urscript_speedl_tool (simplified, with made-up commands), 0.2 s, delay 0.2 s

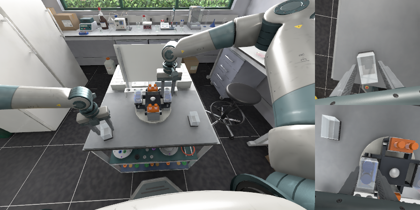R 62 451 490, 0 100 0, -100 0 -4, 45. L -296 545 291, 0 100 0, 93 0 37, 64. Base. Camera 600, 0 75 66, 100 0 0

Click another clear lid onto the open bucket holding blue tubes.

right: speedl(in_tool([-0.002, -0.001, 0.000, -0.01, 0.01, -0.01]), a=5)
right: rq_move(128)
left: speedl(in_tool([-0.003, 0.001, -0.002, 0.00, 0.00, 0.00]), a=5)
left: rq_move(208)
set_base([0.000, 0.000, 0.00])
